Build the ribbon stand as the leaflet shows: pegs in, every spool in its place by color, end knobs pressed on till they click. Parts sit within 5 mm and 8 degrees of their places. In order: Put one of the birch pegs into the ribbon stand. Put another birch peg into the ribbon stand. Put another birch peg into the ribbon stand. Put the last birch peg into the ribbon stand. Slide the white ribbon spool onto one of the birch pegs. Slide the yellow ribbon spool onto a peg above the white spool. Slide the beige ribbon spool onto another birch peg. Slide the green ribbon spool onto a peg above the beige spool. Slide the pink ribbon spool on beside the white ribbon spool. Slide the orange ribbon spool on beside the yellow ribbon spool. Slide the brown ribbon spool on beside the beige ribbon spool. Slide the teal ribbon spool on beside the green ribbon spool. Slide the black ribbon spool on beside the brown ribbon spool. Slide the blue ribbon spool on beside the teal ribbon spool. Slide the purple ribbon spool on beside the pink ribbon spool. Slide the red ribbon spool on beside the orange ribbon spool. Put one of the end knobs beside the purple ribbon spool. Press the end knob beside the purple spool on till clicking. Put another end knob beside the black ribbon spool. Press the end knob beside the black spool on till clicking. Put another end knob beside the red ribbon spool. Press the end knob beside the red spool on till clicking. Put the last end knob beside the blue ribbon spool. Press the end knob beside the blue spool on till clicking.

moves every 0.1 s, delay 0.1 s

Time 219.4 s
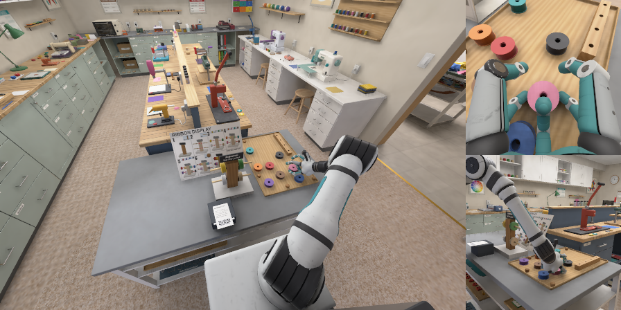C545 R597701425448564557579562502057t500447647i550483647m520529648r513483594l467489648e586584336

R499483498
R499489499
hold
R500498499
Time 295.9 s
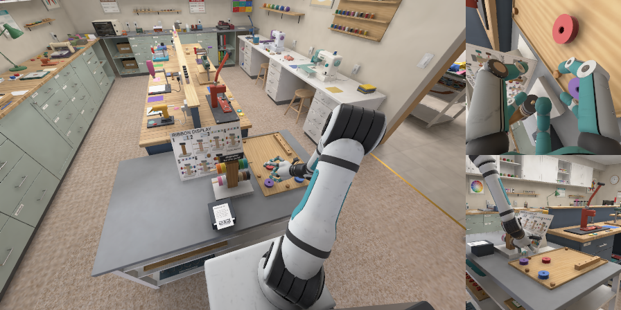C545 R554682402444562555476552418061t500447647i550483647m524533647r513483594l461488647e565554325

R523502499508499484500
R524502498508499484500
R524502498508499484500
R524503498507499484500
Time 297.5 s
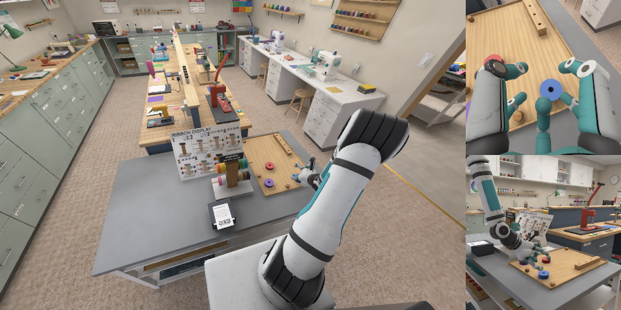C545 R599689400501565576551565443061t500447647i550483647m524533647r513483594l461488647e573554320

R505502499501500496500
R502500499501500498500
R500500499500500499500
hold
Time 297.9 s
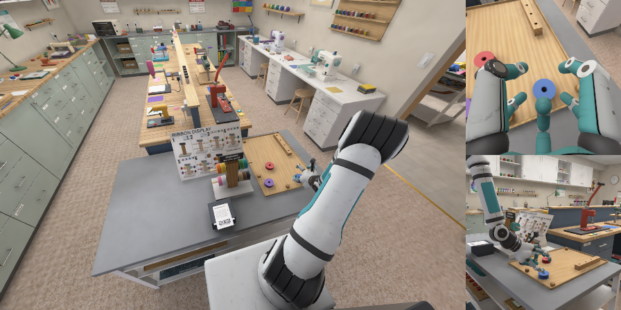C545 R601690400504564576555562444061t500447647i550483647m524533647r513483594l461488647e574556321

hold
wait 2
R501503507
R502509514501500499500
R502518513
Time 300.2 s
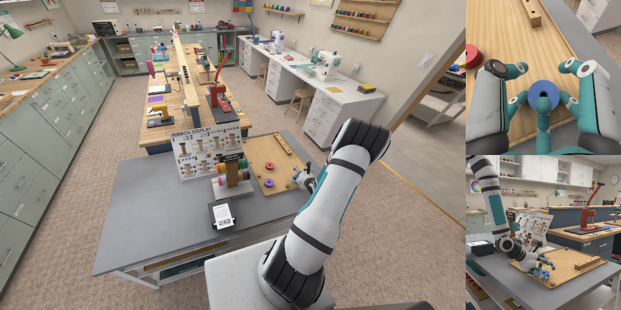C545 R602702405505564577556562445057t500447647i550483647m522529648r513483594l467489648e578566329

Rm494496498
Rm493496498l506505498
R500497499
R500491499
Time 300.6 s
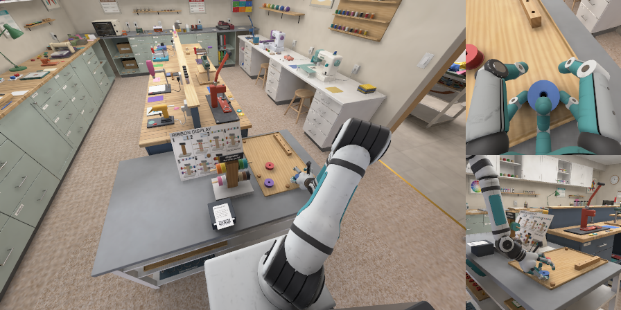C545 R602702405505564577556562445057t500447647i550483647m521529648r513483594l467489648e578566329

R500484498
R499481498
R499482499
R500489500
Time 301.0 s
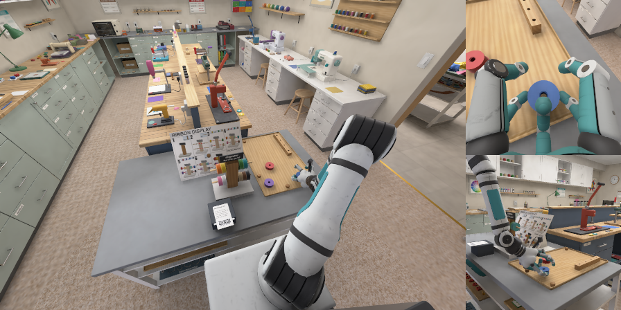C545 R602695405505564577556562445057t500447647i550483647m521529648r513483594l467490648e576562327

R500496499
R500499499
hold
R499497499
R496490498500500502500
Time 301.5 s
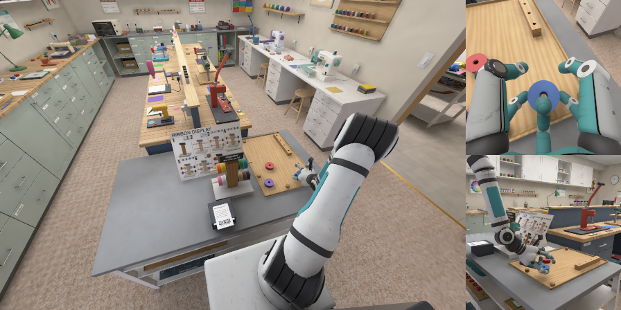C545 R602694405505564577556562445057t500447647i550483647m521529648r513483594l467490648e575560325

R493483497499501505500
R486481496498501510500
R479483495498502514500
R475487494497502517500
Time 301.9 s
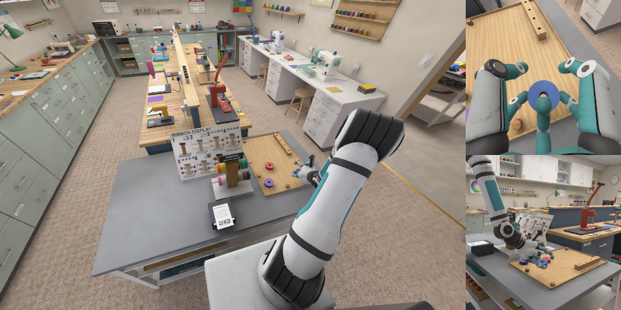C545 R597687404499566575548567443057t500447647i550483647m521529648r513483594l467490648e572555322

R474489494497502518500
R474489494496502519500
R474490494496502519500
R475489494495502519500
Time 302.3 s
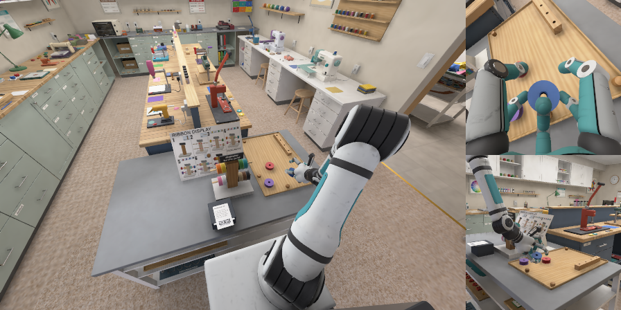C545 R586682402484567572526574437057t500447647i550483647m521529648r513483594l467490648e569551319

R475489494495502518500
R476488494495502518500
R476488494494501518500
R477487494493501518500
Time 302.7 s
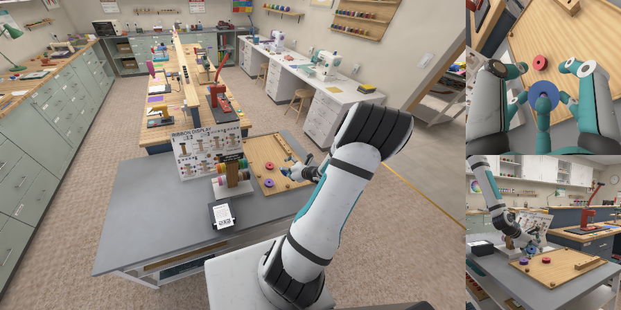C545 R575678399468566568504572431057t500447647i550483647m521529648r513483594l467490648e566548316

R478486494493501518500
R478485494493501518500
R478484495492501518500
R479484495492500517500
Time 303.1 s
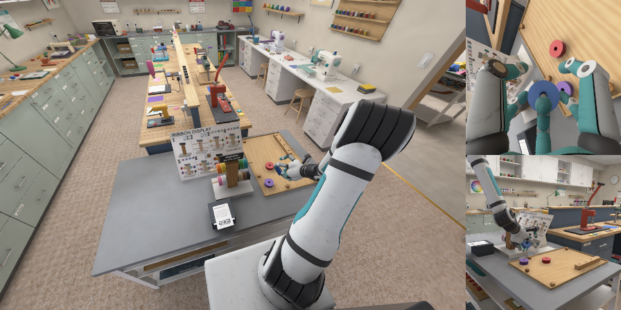C545 R564672397452562562484563424057t500447647i550483647m521529648r513483594l467490648e565546315

R480483494492500517500
R480482494491500517500
R481482494491500517500
R481482494491500517500
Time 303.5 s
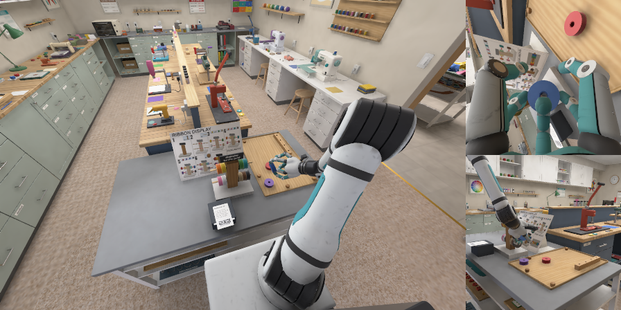C545 R555664395437555554469546417057t500447647i550483647m521529648r513483594l467490648e563545314

R482481494490500516500
R483481494490499515500
R485483495491499514500
R489487496494499511500
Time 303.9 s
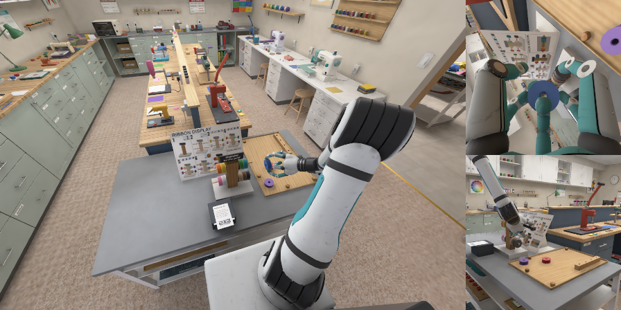C545 R547656392425547546461525411057t500447647i550483647m521529648r513483594l467490648e562544313

R493491497496500507500
R496495498498500504500
hold
R499499499500500501500
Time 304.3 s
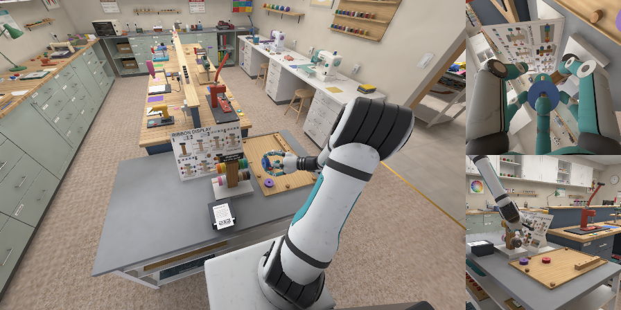C545 R544653391420542544459516410057t500447647i550483647m521529648r513483594l467490648e562544313

hold
R500499499
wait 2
R497504506
R493510514500499501500
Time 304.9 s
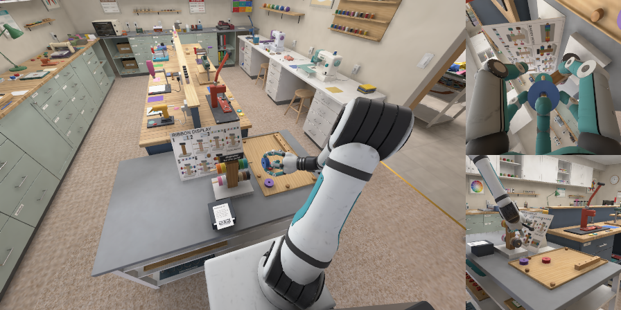C545 R543653392420541544459516410057t500447647i550483647m521529648r513483594l467490648e562544314

R488515520
R485517522500499501500
R483513515
R483506506
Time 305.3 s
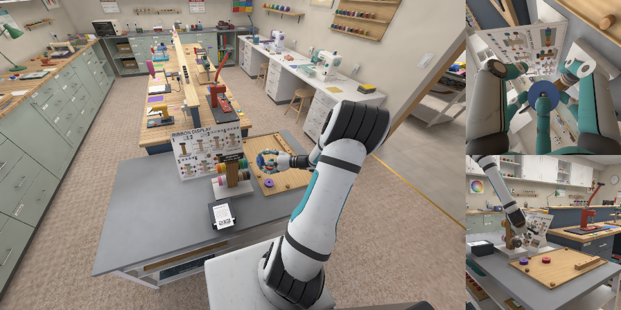C545 R538660400418540542461514409057t500447647i550483647m521529648r513483594l467490648e562550322

R485501500
R488499497500500500500
R490499496
R489499496
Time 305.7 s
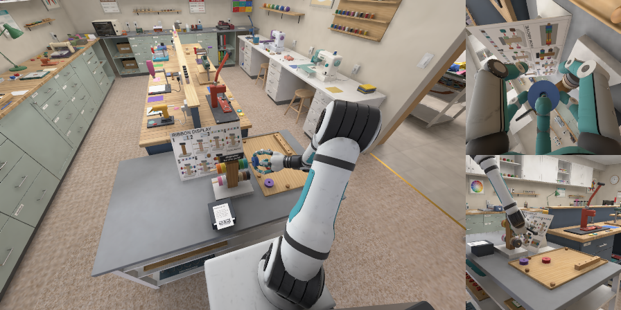C545 R532661401418540542461514409057t500447647i550483647m521529648r513483594l467490648e560551324

R486498495
R483498494
R484498494
R488499495
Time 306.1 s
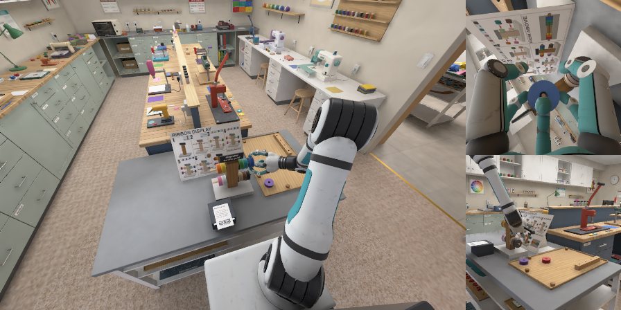C545 R525661399418540542461514409057t500447647i550483647m521529648r513483594l467490648e557549323

R494499497
R498499498
hold
hold
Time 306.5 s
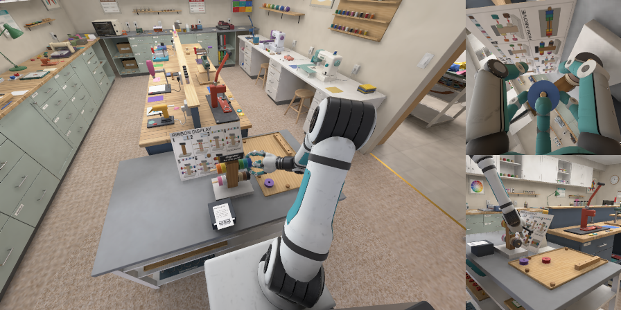C545 R523661398418540542461514409057t500447647i550483647m521529648r513483594l467490648e555548323

Rm502503500l496499500
Rl497499500
hold
Rm502503500l497499500
hold
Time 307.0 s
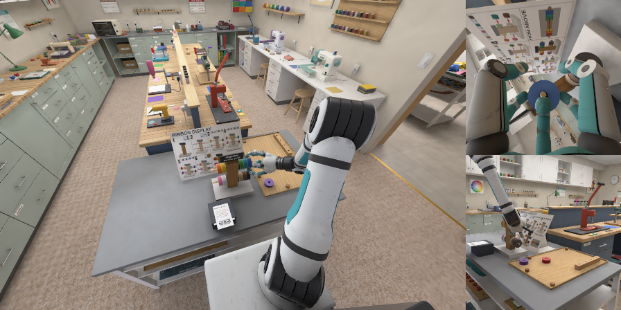C545 R523661398418540542461514409059t500447647i550483647m523532648r513483594l464489648e555548323

Rm501501499l498499499
hold
hold
hold
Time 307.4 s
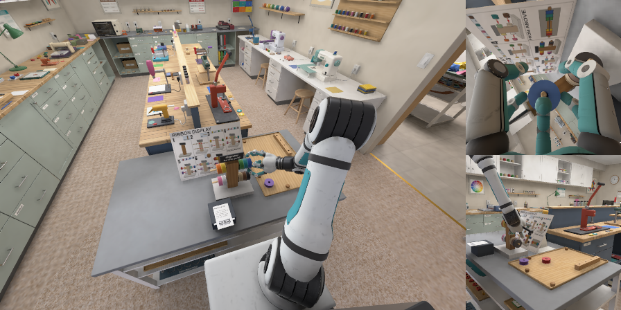C545 R523661398418540542461514409061t500447647i550483647m524533647r513483594l462488647e555548323

hold
hold
hold
hold
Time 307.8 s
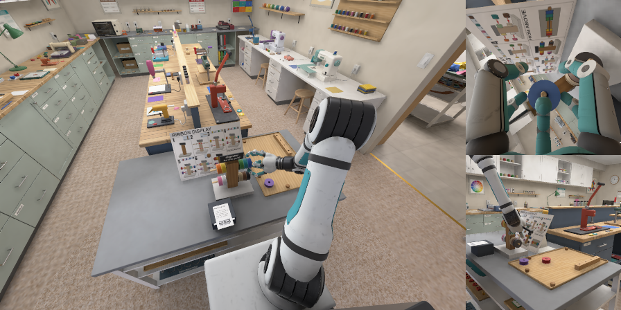C545 R523661398418540542461514409061t500447647i550483647m524533647r513483594l462488647e555548323

R509498499l499500500
R518497499501500500500
R522497499502499499500
R523498499503498498500
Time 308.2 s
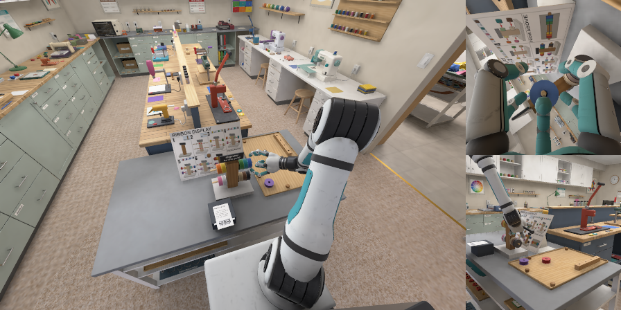C545 R528660398418540542461515409061t500447647i550483647m524533647r513483594l461488647e557548322

R522500498507496495500
R521502498510494492500
R518503498512493491500
R515505497513493491500
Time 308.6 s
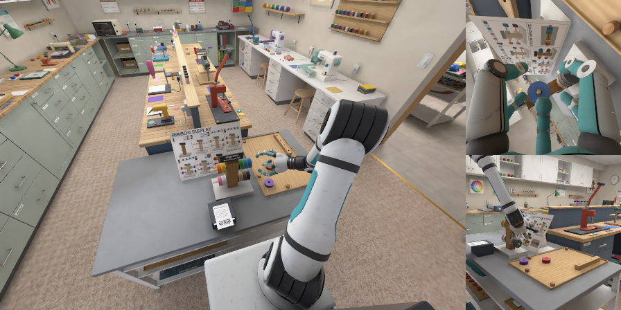C545 R536661398419542541467526409061t500447647i550483647m524533647r513483594l461488647e561550322

R513506497513492490500
R511507497513492490500
R508508497513492490500
R507508497513492490500
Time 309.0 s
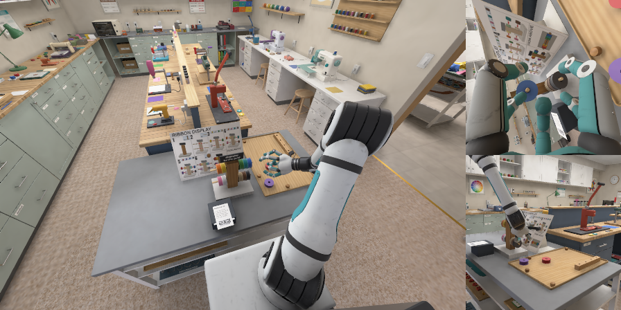C545 R543664397421546540486550415061t500447647i550483647m524533647r513483594l461488647e564551322

R507508497513492490500
R506509497513492490500
R505509497513491490500
R505510497512491490500
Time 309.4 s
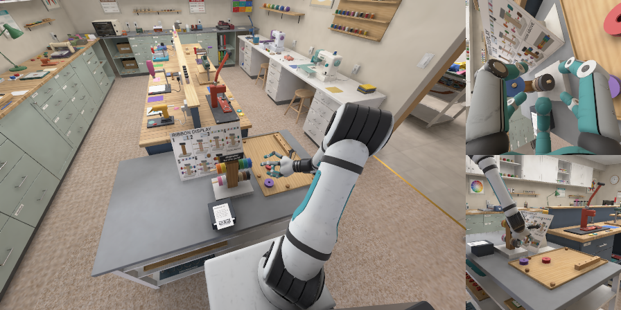C545 R546668396423550540505567426061t500447647i550483647m524533647r513483594l461488647e565552323

R506510497512491491500
R505509497512491491500
R505509497513492490500
R505509497513492490500
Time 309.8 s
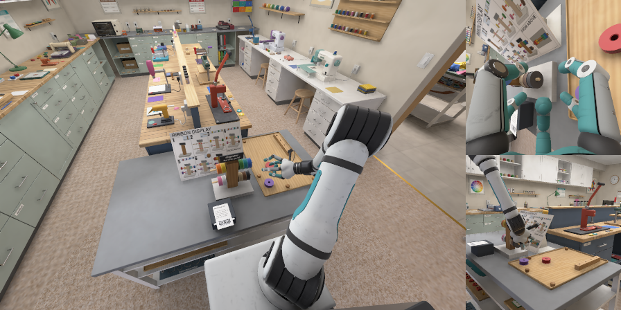C545 R548673395425553539525577442061t500447647i550483647m524533647r513483594l461488647e567553324

R506509498512491490500
R506510498512491490500
R506510498512491490500
R505509498512491490500
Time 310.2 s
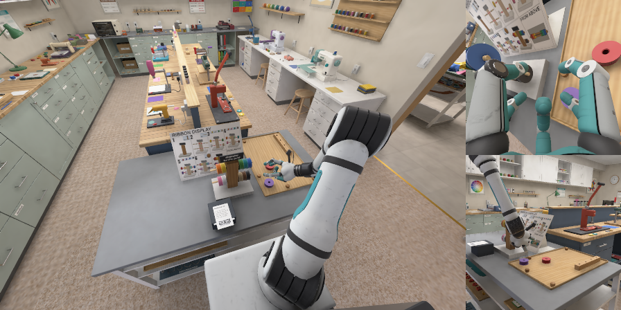C545 R551678394428557540543582462061t500447647i550483647m524533647r513483594l461488647e568555325

R506509498512491490500
R506509497512491491500
R506509498512491491500
R506509498512490490500
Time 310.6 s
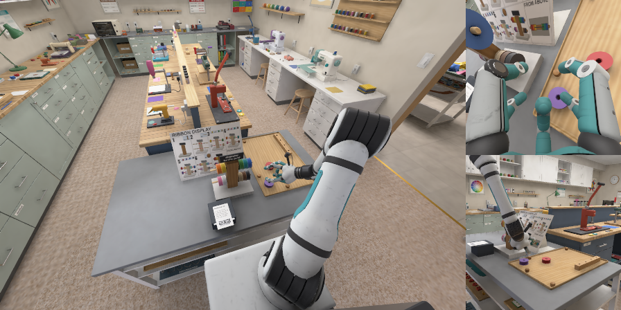C545 R553682394431560541559579484061t500447647i550483647m524533647r513483594l461488647e569556326

R506509498512490490500
R505508498512491490500
R505508498511491491500
R505507498510492492500
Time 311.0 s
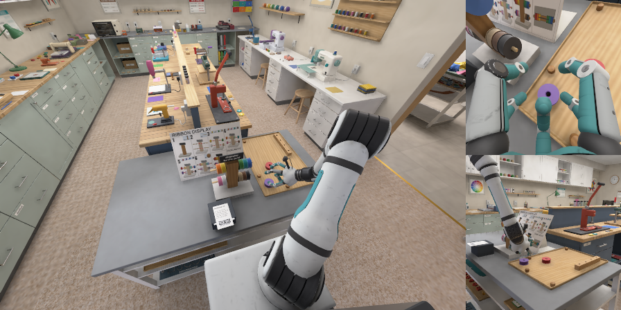C545 R556687394434562542571570507061t500447647i550483647m524533647r513483594l461488647e571558326

R504506499507494493500
R503503499504496495500
R501501499503498498500
hold
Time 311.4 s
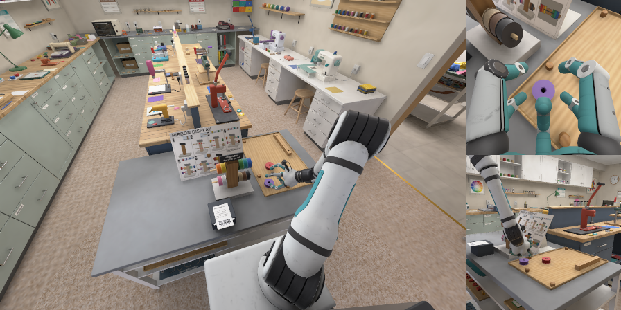C545 R558689393436564542576562520061t500447647i550483647m524533647r513483594l461488647e572559327

hold
R500499499
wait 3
R493504503500500499500
R488511507
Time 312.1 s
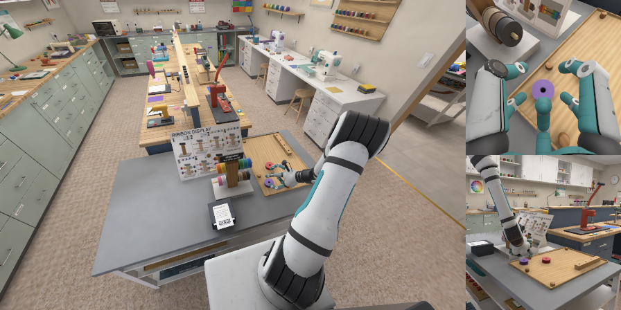C545 R558690394436564543576562520061t500447647i550483647m524533647r513483594l461488647e572559327

R489519506
R493524503
R497521501
R499514499
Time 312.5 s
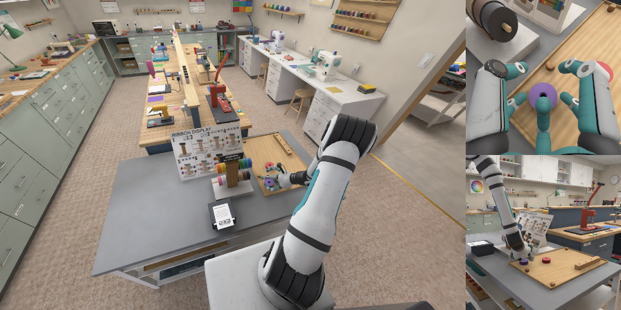C545 R554697396436564542576562520061t500447647i550483647m524533647r513483594l461488647e572564333

R500507498
R500502499
hold
hold
hold
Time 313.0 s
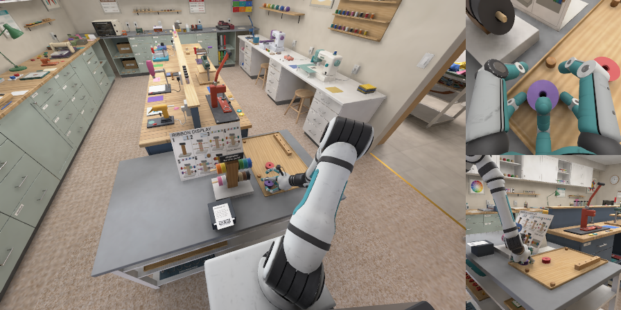C545 R554702396436564543576562520061t500447647i550483647m524533647r513483594l461488647e573568335

Rm498497501l503500501
hold
Rm498497500l503501501
Rm497496500l504502500
Rm497496499l505502499
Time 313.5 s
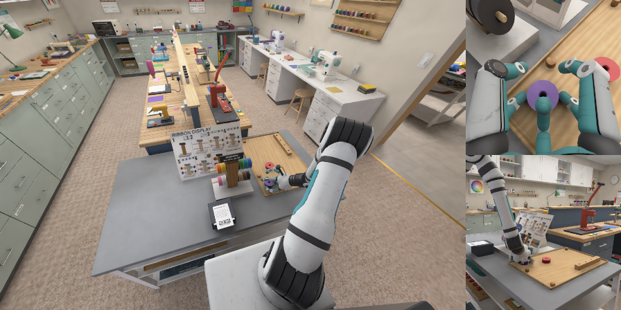C545 R554702396436564543576562520059t500447647i550483647m522531648r513483594l463488648e573568335

Rm497496499l505502499
Rm497495499l506501499
Rm496495499
Rm495495498l506502498
